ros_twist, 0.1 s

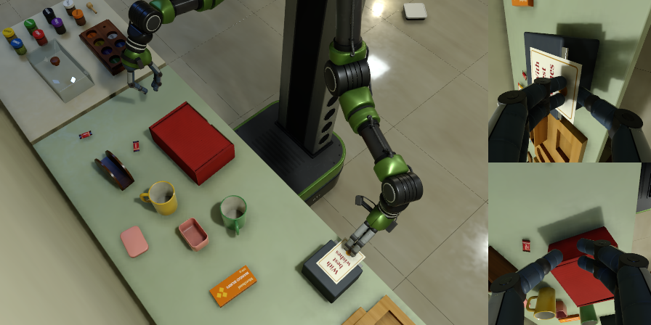R 495 -152 152, 0 25 -97, -98 19 5, 16, tips 0 -17 145, 12 17 146, -12 16 147. L 360 633 79, 74 1 -67, -67 -1 -74, 7, tips 0 12 146, 12 -12 147, -12 -12 147. Base. Camera 843 795 1283, -31 -41 -86, -77 64 -3

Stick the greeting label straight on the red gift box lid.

right_twist: {linear: {x: 0.000, y: 0.000, z: 0.000}, angular: {x: 0.00, y: 0.00, z: 0.00}}
right_gripper: {position: 0.010}
right_thumb: {thumb_x: 0.000, thumb_y: 0.035, thumb_z: -0.007}
right_index: {index_x: 0.000, index_y: -0.023, index_z: -0.004}
right_middle: {middle_x: 0.000, middle_y: -0.025, middle_z: -0.003}
left_twist: {linear: {x: 0.000, y: 0.000, z: 0.000}, angular: {x: 0.00, y: 0.00, z: 0.00}}
left_gripper: {position: 0.000}
left_thumb: {thumb_x: 0.000, thumb_y: 0.000, thumb_z: 0.000}
left_index: {index_x: 0.000, index_y: 0.000, index_z: 0.000}
left_middle: {middle_x: 0.000, middle_y: 0.000, middle_z: 0.000}
cmd_vel: {linear: {x: 0.000, y: 0.000}, angular: {z: 0.00}}
